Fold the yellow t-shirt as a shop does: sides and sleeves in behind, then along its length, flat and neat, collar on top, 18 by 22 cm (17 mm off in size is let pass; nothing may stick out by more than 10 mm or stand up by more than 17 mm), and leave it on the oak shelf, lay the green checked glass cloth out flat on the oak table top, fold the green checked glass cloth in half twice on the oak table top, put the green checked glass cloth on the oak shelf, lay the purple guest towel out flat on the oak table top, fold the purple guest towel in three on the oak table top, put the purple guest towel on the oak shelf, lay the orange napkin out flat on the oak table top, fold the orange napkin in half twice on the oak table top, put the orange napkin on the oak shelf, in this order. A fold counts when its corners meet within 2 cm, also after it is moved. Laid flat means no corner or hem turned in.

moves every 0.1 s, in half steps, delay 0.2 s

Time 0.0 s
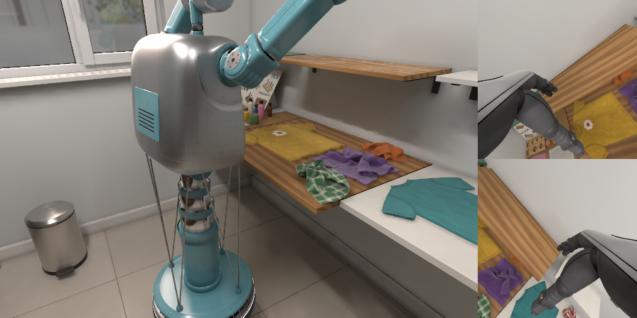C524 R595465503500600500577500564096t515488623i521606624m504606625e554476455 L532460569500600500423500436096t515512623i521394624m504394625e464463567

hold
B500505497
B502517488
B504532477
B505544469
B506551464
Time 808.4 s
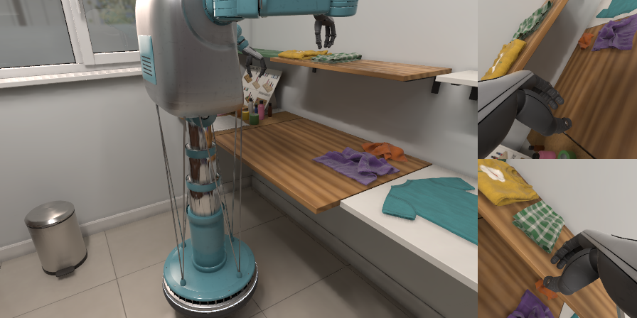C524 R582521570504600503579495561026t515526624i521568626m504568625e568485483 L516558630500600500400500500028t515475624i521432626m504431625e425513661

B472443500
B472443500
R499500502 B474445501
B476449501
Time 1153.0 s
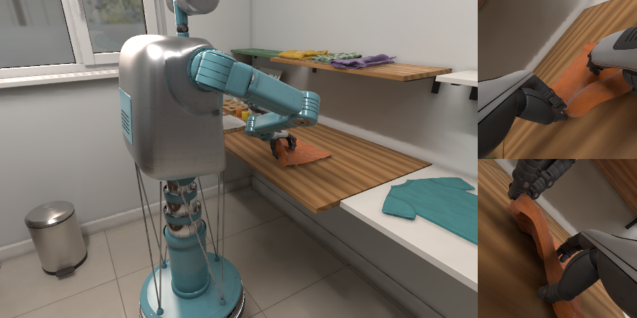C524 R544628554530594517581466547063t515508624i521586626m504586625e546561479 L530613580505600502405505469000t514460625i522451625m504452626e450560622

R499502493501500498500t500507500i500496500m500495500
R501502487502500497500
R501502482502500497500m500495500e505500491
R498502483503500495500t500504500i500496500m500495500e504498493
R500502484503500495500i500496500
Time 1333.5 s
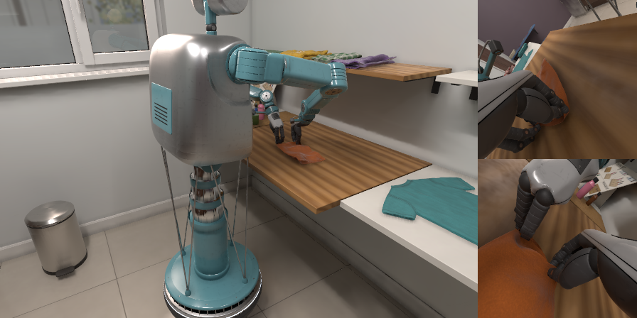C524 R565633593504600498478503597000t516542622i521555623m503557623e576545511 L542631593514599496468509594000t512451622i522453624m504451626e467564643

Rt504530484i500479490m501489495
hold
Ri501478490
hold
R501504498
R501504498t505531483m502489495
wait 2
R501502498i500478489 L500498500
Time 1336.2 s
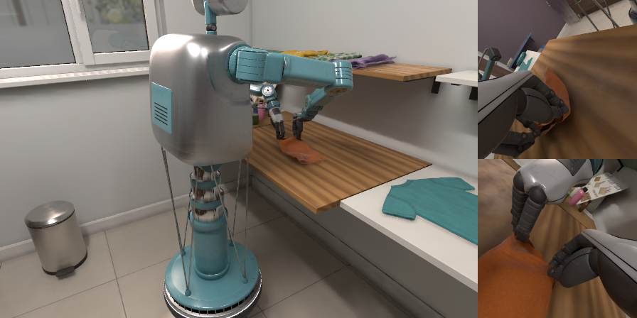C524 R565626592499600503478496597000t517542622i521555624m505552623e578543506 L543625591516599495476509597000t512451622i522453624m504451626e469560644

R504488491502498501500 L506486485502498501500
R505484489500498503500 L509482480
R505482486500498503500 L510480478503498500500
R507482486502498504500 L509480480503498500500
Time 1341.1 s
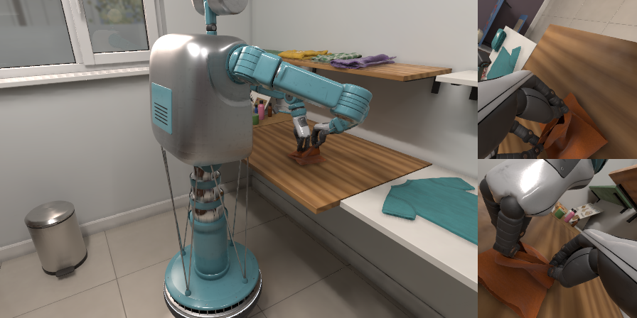C524 R578622555486596524468473591000t517542622i521555624m505552623e575553461 L559621545503597524467479592000t512451622i522453624m504451626e502561607

R492482521496504499500 L488482528495504497500
R492482521494504498500 L488482528495504497500
R493482524494504498500 L488484528494504498500
R492484526494502498500 L489484529494502498500
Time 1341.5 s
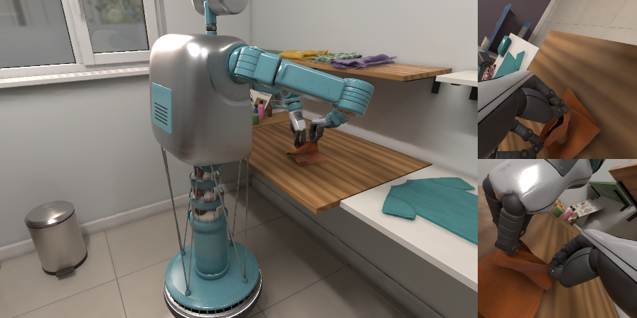C524 R577618559487597521470476592000t517542622i521555624m505552623e577549464 L556616550506598519469483594000t512451622i522453624m504451626e499560615

R491488528494500498500 L489486529494502498500
R491488530494500498500 L488488531494500498500
R492488533494500498500e511476540 L490490532493500500500
R490490532494500498500e510476541 L490490532491500499500
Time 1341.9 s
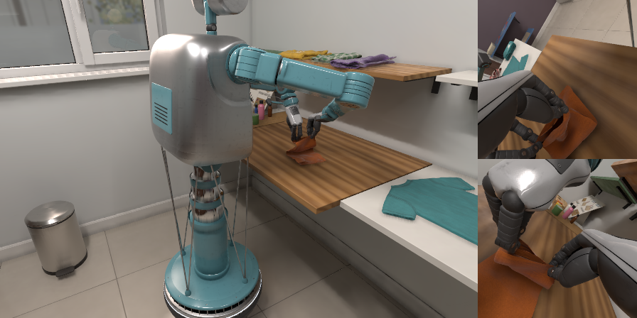C524 R575614565489598516471481594000t517542622i521555624m505552623e580545470 L554613556509598515471488595000t512451622i522453624m504451626e495560622

R490494532494500498500e507482539 L490494532494500498500
R491498530494500498500e505488538 L490498532494500498500
R492502529495500497500e502494536 L492502529
R492506526495500497500 L493508524496500499500
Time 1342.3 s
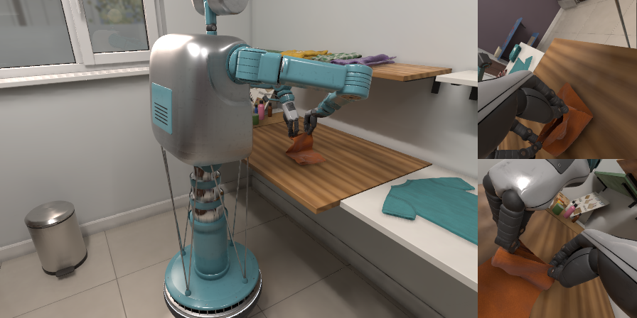C524 R573612571491599512471486595000t517542622i521555624m505552623e582541478 L552611563510599510471493595000t512451622i522453624m504451626e489560629

R492510521 L495512521
R494512515497500500500 L495516518498500499500
R498512506 L498514506
R501512496502500501500 L501512496
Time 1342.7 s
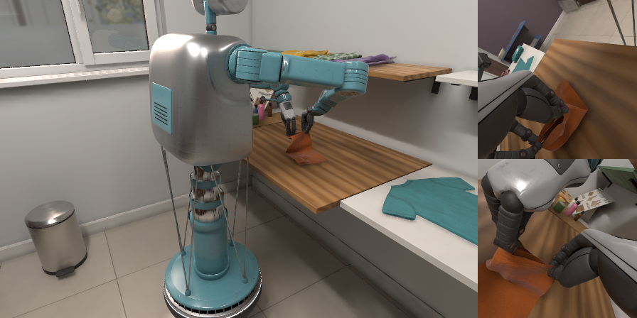C524 R571614577492599508471490595000t517542622i521555624m505552623e582540485 L550612569511599507471497596000t512451622i522453624m504451626e484561632

R506512485504500501500 L504510483503500502500
R509510477504500501500 L506512477
R508510474504500501500 L508512474504500501500
R507512476504500501500 L507512476506500502500
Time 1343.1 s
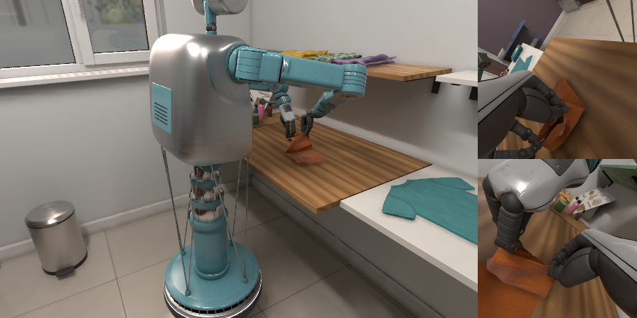C524 R571616576492599509471489595000t517542622i521555624m505552623e581543485 L550615568510599507471496596000t512451622i522453624m504451626e484563632

R507512476506500502500 L508510474506500502500
R508510474 L508510474504500501500
R508510474504500501500 L507510476504500501500
R506510477504500501500 L506510477504500501500
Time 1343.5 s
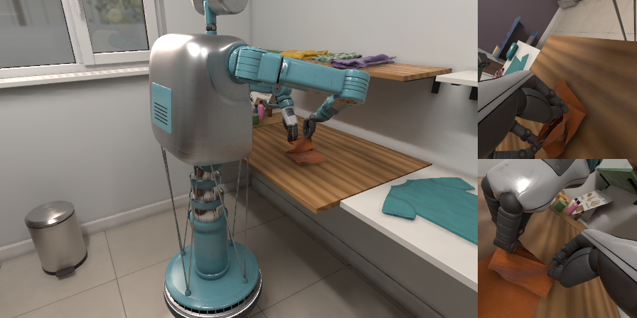C524 R573619571491599513471485595000t517542622i521555624m505552623e581546478 L552618563509599511471492595000t512451622i522453624m504451626e489563627

R506510477503500502500 L506510477506500502500e521494480
R507510476503500502500 L506512477506500502500
R506510477504500501500 L509510477504500501500
R506510477504500501500 L507510476504500501500
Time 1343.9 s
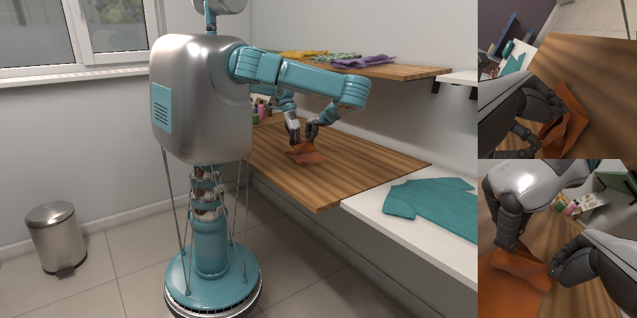C524 R575621566490598515471482594000t517542622i521555624m505552623e579549473 L553620558508599514471489595000t512451622i522453624m504451626e493563622

R506510477503500502500 L506510477506500502500
R509510477503500502500 L506510477
R508510479504500501500 L508508479504500501500
R507510480504500501500 L508508479504500501500
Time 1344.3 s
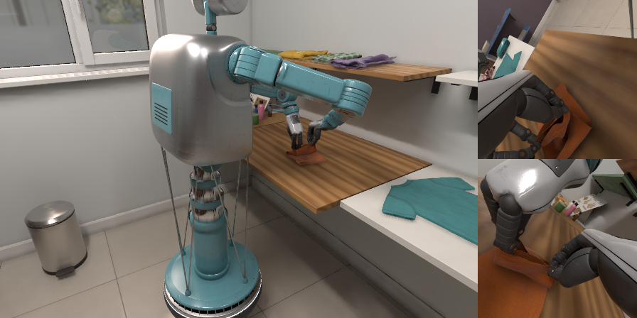C524 R576623561489598518471479594000t517542622i521555624m505552623e578551467 L555622553507598518471484595000t512451622i522453624m504451626e496563617

R507508480504500501500 L507508480504500501500
R507508480503500502500e494502484 L505508482503500502500
R507508480503500502500 L505508482503500502500
R505508482504500501500 L505508479504500501500
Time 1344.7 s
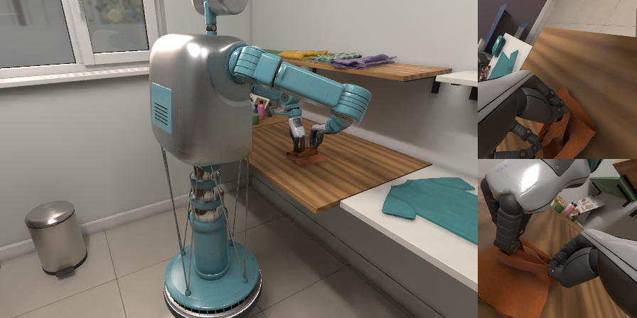C524 R577625557488597522471476593000t517542622i521555624m505552623e576554463 L556624549507597521472481594000t512451622i522453624m504451626e499563612

R504508481504500501500 L505508479504500501500
R505508482 L507506480
R507508483503500502500 L507506483503500500500
R505506486 L505506486504500501500
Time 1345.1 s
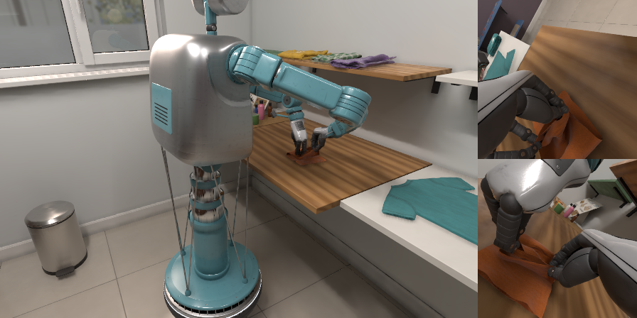C524 R579626553487596524472473592000t517542622i521555624m505552623e574555460 L557626545505597524472478593000t512451622i522453624m504451626e501563606

R502504490 L502506490
R502502494 L502504494
R500502497502500501500
hold
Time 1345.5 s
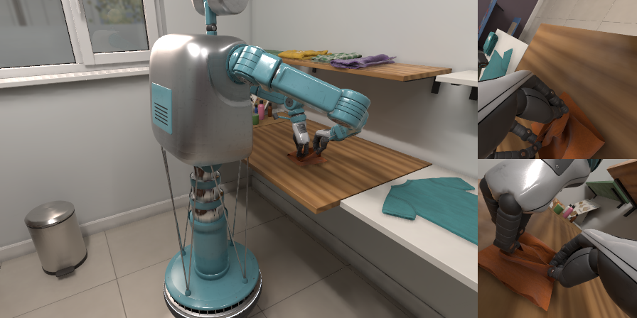C524 R580627550486596526472471592000t517542622i521555624m505552623e573556458 L558627542505596527472476593000t512451622i522453624m504451626e503563602

hold
hold
R501500498
L500500497
R502500497 L500500493
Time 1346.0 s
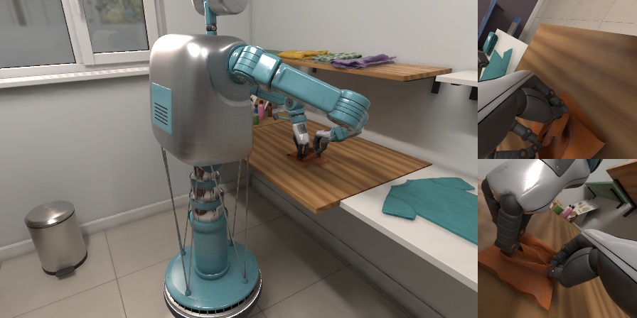C524 R579628550486595527472470591000t517542622i521555624m505552623e572557457 L559627541505596526472476593000t512451622i522453624m504451626e503563602

R502500494503500500500 L501500491
R501500491 L501500491502500501500
R501500491502500501500 L501500488
R502500494502500501500 L501500488
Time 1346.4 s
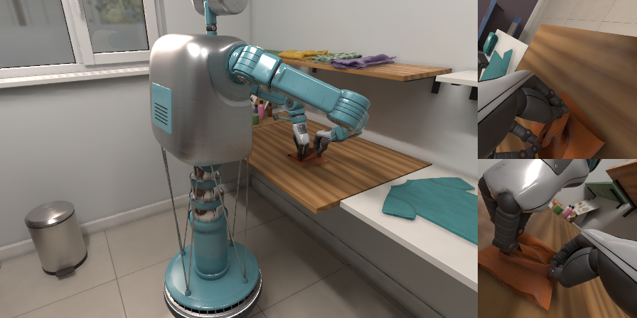C524 R580628549486595527472470591000t517542622i521555624m505552623e572557456 L559627540505596526472476593000t512451622i522453624m504451626e503563601

R503500492503500500500 L501500488502500501500
R502500490504500501500 L502500490
R502502490 L502502490
R504504491503500502500 L501504488
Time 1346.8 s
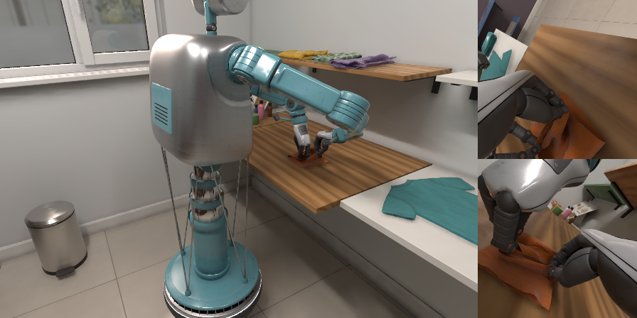C524 R580628547486595529472468591000t517542622i521555624m505552623e571557455 L559627538504596528472475593000t512451622i522453624m504451626e504563598

R504504491 L502504490503500500500
R502504490504502501500 L503504492
R503502492 L503504492
R501502496502500501500
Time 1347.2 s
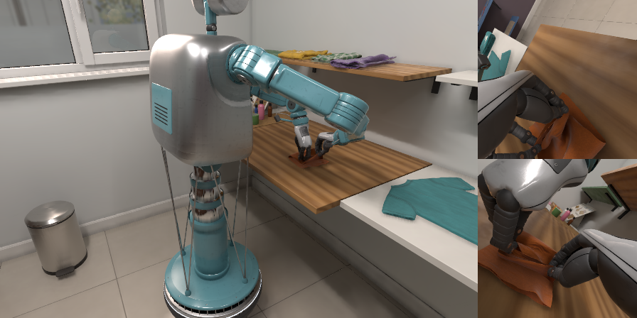C524 R581628545485594531473466590000t517542622i521555624m505552623e570558453 L559628536504596529472474592000t512451622i522453624m504451626e505563595

R501502498 L501502496502500501500
hold
hold
hold
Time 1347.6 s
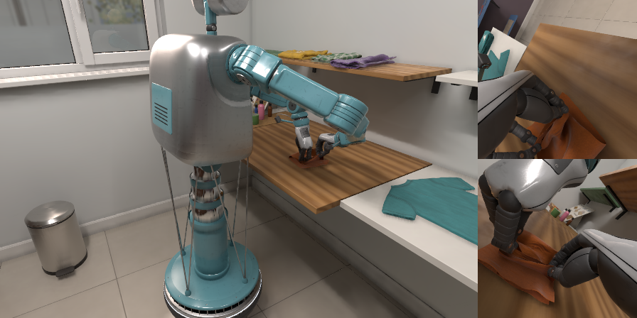C524 R581629544485593533473464589000t517542622i521555624m505552623e569559452 L560628535504595530472473592000t512451622i522453624m504451626e505563593

L501498498
L501498496t506481489i497514492m501508494
L502498494t504502499i499497499m500495498
L502498494t503518502i499484501m500492498
L502498494t503523504i500481502m500487501
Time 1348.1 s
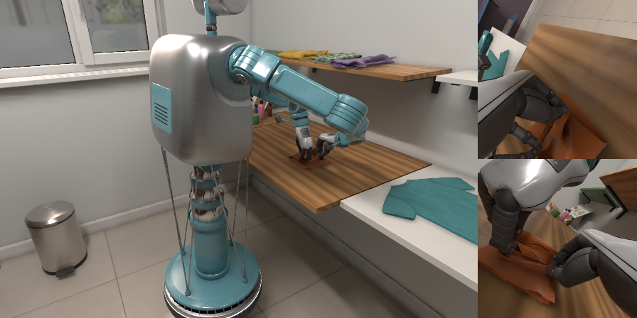C524 R581629544485593533473464589000t517542622i521555624m505552623e569559453 L560628534504595530472472592000t512451622i522453624m504451625e505563593

L502498494t504528505i500479502
L502498494t505532507i500477504m500492502
L502496497t501509502i500494501m501498500
Lt499498500i500502500
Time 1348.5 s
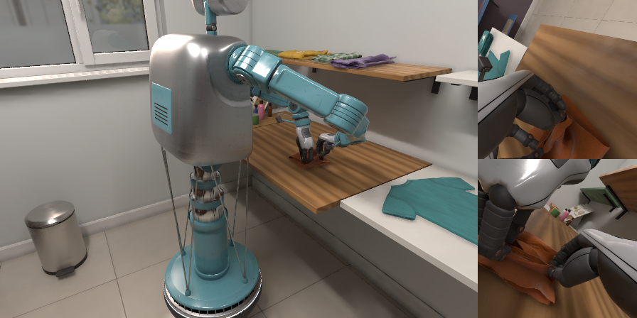C524 R581629544485593533473464589000t517542622i521555624m505552623e569559453 L560628533504595530472472592011t514465623i521439625m504438625e506563591

L500498500i500505500
hold
Lt500498500
hold
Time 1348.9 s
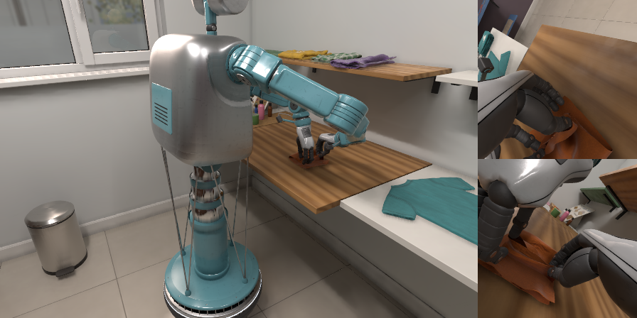C524 R581629544485593533473464589000t517542622i521555624m505552623e569559453 L560627532504595530472472592022t515473625i521434625m504436625e506562591

hold
L500498500
L500496500
L501492498
L500488497
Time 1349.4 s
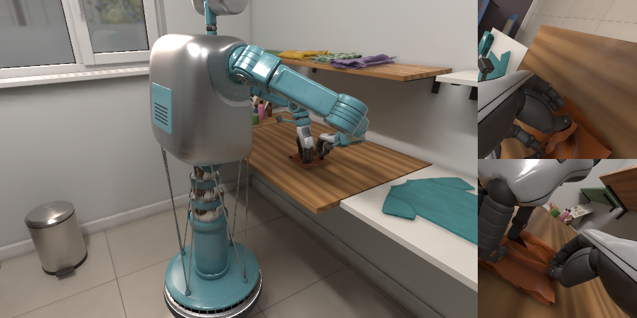C524 R581629544485593533473464589000t517542622i521555624m505552623e569559453 L560627532504595530472472592020t515471625i521436625m504436625e506562591

L500486497
L500484497
L500484497498500499500
L499484494
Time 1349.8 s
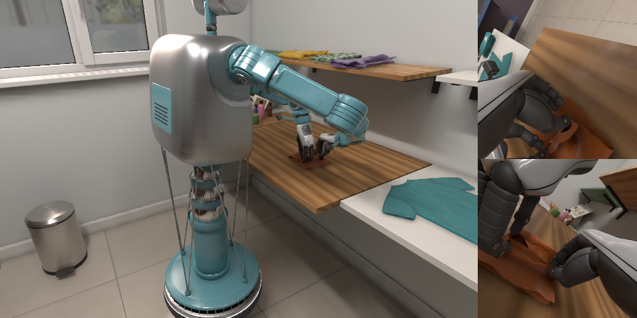C524 R581629544485593533473464589000t517542622i521555624m505552623e569559453 L560624532504595530472472592020t515471625i521436625m504436625e506561591

L497484493497498498500
L496484492495496494500
L495486494493496493500e498496520
L494488491493498493500
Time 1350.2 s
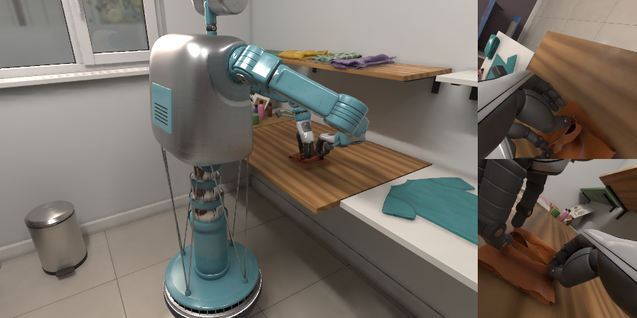C524 R581629544485593533473464589000t517542622i521555624m505552623e569559453 L560621530505596528471475592020t515471625i521436625m504436625e506560592

L494490491493498495500
L494492491493498495500
L497494493496498495500
L498496496
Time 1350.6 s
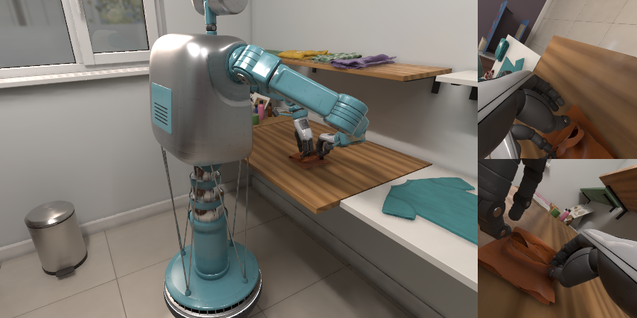C524 R581629544485593533473464589000t517542622i521555624m505552623e569559453 L559618528509597523468481593020t515471625i521436625m504436625e506560596

hold
hold
hold
L502502501t500495500i500505500m500505500
L504502501
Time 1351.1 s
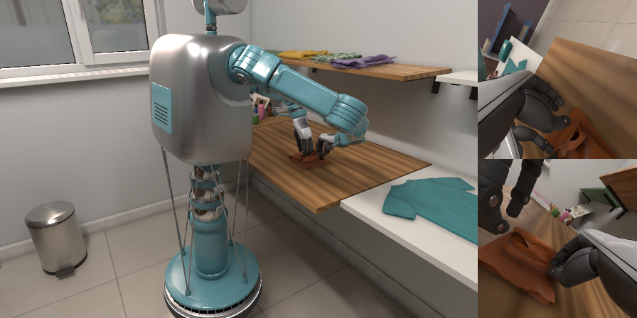C524 R581629544485593533473464589000t517542622i521555624m505552623e569559453 L559617528511597522467482593020t515471625i521436625m504436625e505560597

L509504501t500495500i500505500m500505500
L513508502500500497500t500495500i500506500m500505500
L515510503501500496500t500495500i500505500m500505500
L518510503502500497500t500495500i500506500m500505500
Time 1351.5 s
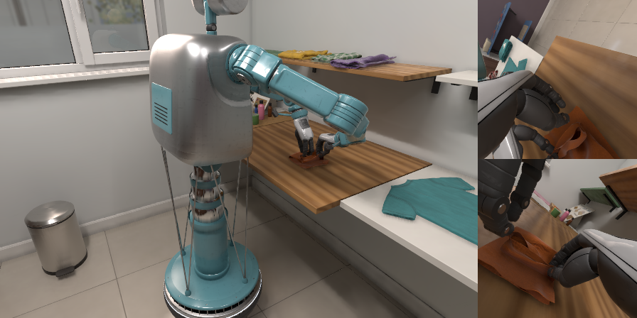C524 R581629544485593533473464589000t517542622i521555624m505552623e569559453 L560618528511597522467482593009t515466625i521441626m505441625e506560597

L520510502502500497500t500495500i500506500m500505500
L519510501502502497500t500495500m500504500
L519510504502502497500t500490497i499507497m500504498
L519510504502500497500t502477490i498516493m500508496
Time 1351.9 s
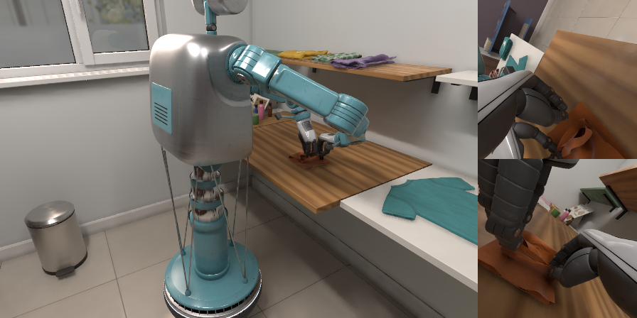C524 R581629544485593533473464589000t517542622i521555624m505552623e569559453 L564620528513596524467482592000t515460625i521447626m505447626e506561594

L518510503502500497500t503476489i498517492m500508496
L513512502502500497500t503483493i500513495m500505498
L508512503t502493497i501507497m500502499
L504514505t501500499i500502499m500499500
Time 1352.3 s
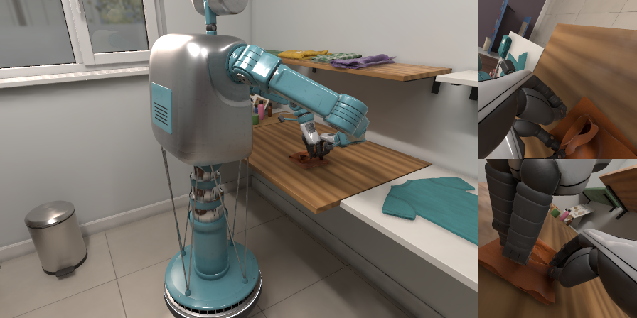C524 R581629544485593533473464589000t517542622i521555624m505552623e569559453 L568623529515596525467481592000t514456623i521449626m504451624e506561592

L499514504t500500499i499501499
L498516503
L498514503
L499514504
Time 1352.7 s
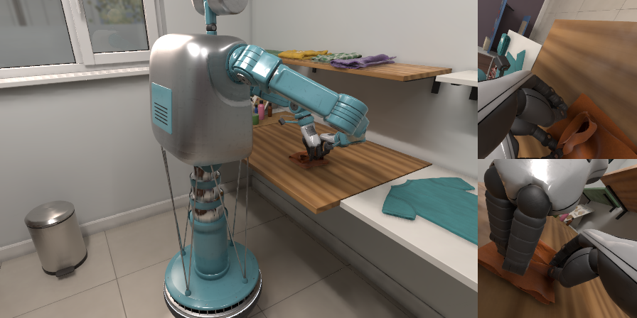C524 R581629544485593533473464589000t517542622i521555624m505552623e569559453 L568626530516595525467481592000t514458623i522449625m504450624e506562591

L499514504m500501500e491516499
L498514503e490520498
L498512503
L498512503
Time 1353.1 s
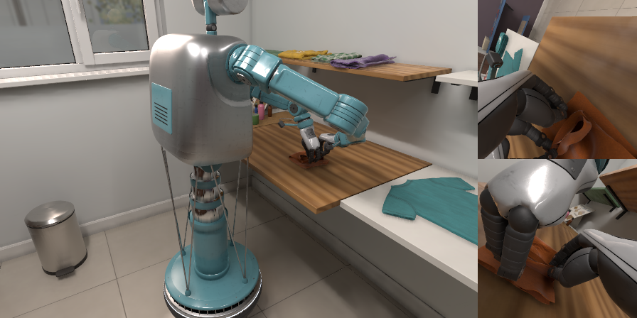C524 R581629544484593533473464589000t517542622i521555624m505552623e569559453 L568629531516595525467481592000t514458623i522449625m504450624e505564590

L498512503t500497499
L499510504t501491497i499507498m501502499
L499510504t503477490i498516493m501507496
L499508502t505466481i497524487m501511494
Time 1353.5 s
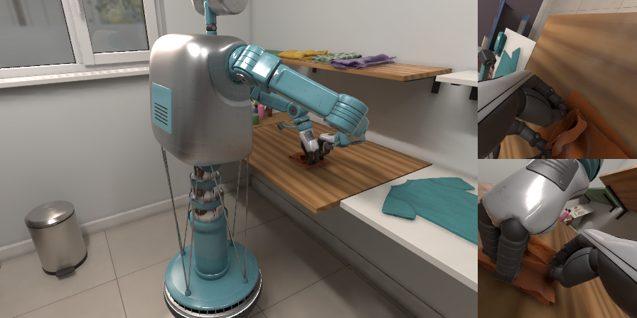C524 R581629544485593533473464589000t517542622i521555624m505552623e569559453 L568631531516595525467481592000t514458623i522449625m504450624e504566590

L499506502t506466481i498525487
Lt507466481i500526486
hold
Li497524487
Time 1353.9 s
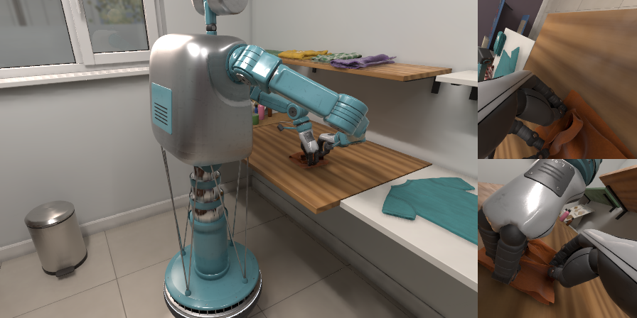C524 R581629544485593533473464589000t517542622i521555624m505552623e569559453 L568632532516595525467481592000t513454622i521451625m505451624e503567590

Li497523487
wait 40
R500498500
R501496498500498500500
R502492497500496503500
R504490498
R504490498499496502500
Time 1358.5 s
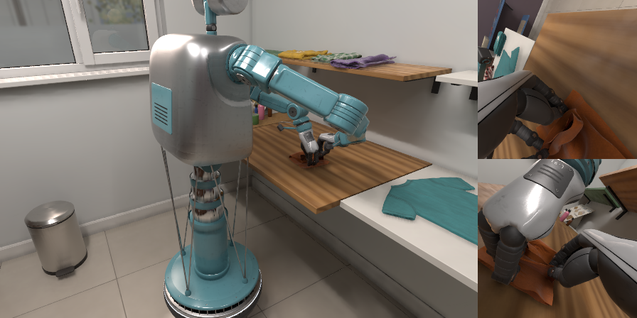C524 R581628544484593532472464589000t517542622i521555624m505552623e569558452 L568632532516595525467481592000t513453622i521452625m505451625e503567590

R502492497498496503500
R502492497499496504500
R503494495t504531483
R505496493502498501500
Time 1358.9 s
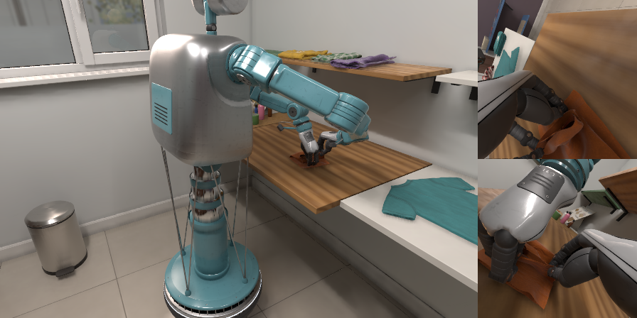C524 R582626543481593531471464589000t517542622i521555624m505552623e570558453 L568632532516595525467481592000t513453622i521452625m505451625e503567590

R506498492
R505500489499498502500i498477489m500491496
R505500489499498502500
R504500491500498503500
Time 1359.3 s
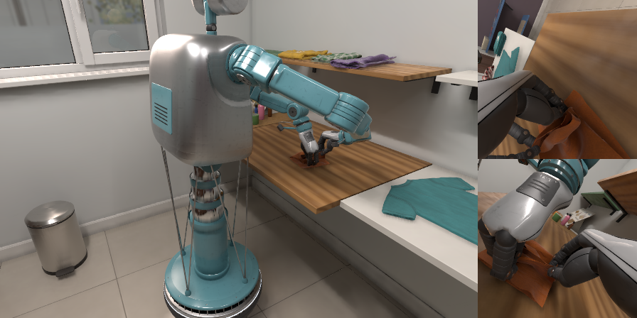C524 R582625542480593532470463588000t517543622i521555624m505552623e570557453 L568632532516595525467481592000t513453622i521452625m505451625e503567590

R504500491t503533482m500491495
R503500492502498501500i497477488
R503500495
Ri497476488m501491495
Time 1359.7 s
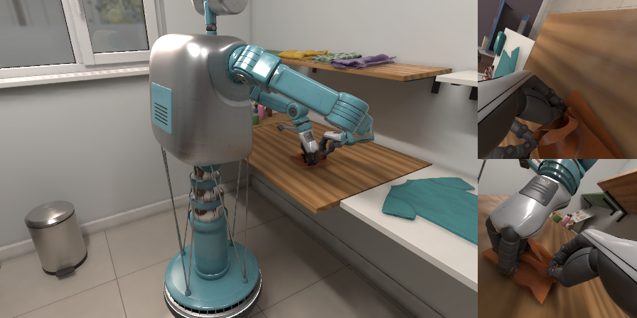C524 R583625539478592531469463588000t517542623i522554625m504551624e570557452 L568632532516595525467481592000t513453622i521452625m505451625e503567590

R501500498
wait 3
R500502500
hold
R497504500498502499500
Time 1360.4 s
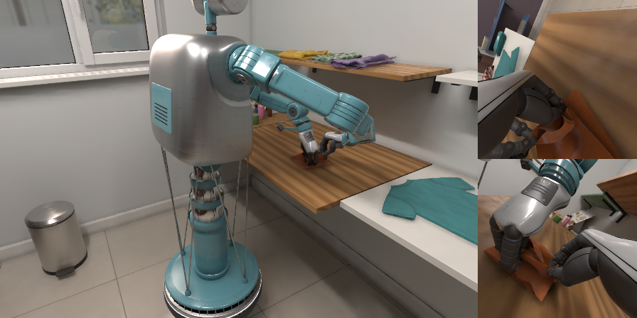C524 R584625539478592532469462587000t517542623i522554625m504551623e570558452 L568632532516595525467481592000t513453622i521452625m505451625e503567590

R497504500498504499500
R496506499497506500500
R498506499496508499500
R497506498
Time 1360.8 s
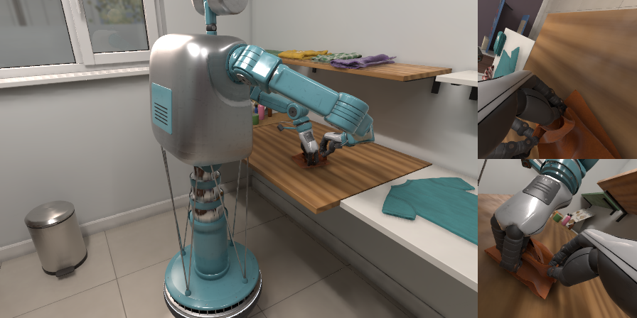C524 R583626539478592531470463588000t517542623i522554625m504551623e569558452 L568632532516595525467481592000t513453622i521452625m505451625e503567590

R497506500498504499500e502492497
hold
R500502500500502500500 L499504502
R500500500500502500500
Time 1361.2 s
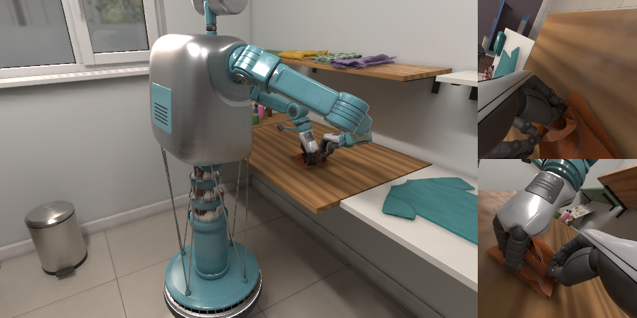C524 R583627538480593530473465590000t517542623i522554625m504551623e569557451 L568632532516595525467481592000t513453622i521452625m505450625e503567590

hold
R500500500
hold
hold
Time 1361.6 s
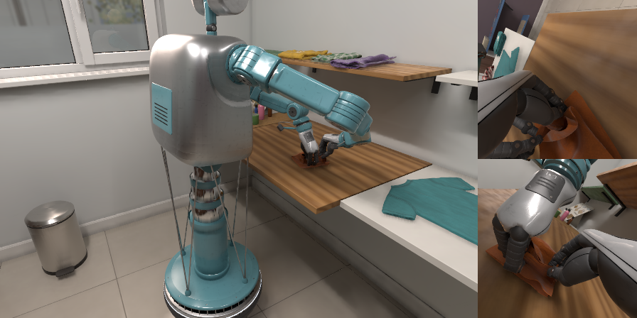C524 R583627538481593530474466590000t517542623i522554625m504551623e569556450 L568632532516595525467481592000t513453622i521452625m505450625e503567591

R501500498t502523488i498484492m501496497
R501498496t499503498i499498498m501506501
R502498494t499489501i500508500m500512502
R502498494t499486502i501510501m500512502
R502498494t499485502i501510501m500509501
R501498496t500493500i500504500m500503500
